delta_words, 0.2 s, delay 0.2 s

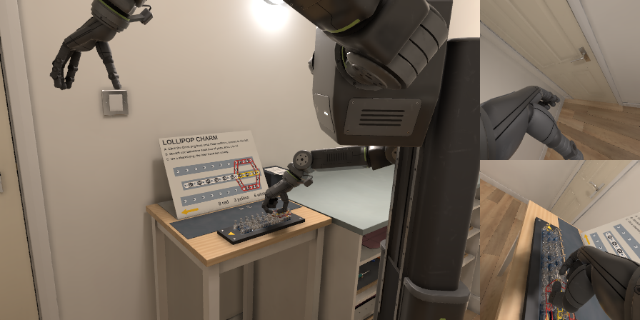R 121 425 1024, 0 100 0, -100 0 -4, 7, tips 15 26 91, 15 53 92, 5 37 61, -8 34 55, -19 34 48. L -281 5 635, 0 100 0, 100 0 -8, 81, tips 13 10 103, 18 -89 104, 3 -89 105, -11 -90 102, -24 -88 86. Base. Camera 466, 0 23 97, 100 -1 0

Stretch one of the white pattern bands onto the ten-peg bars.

R right 1 up 14 near 1 ccw 5 close 1t500500500i500500500m500500501r500500500l501499501 L right 0 tipaway 0
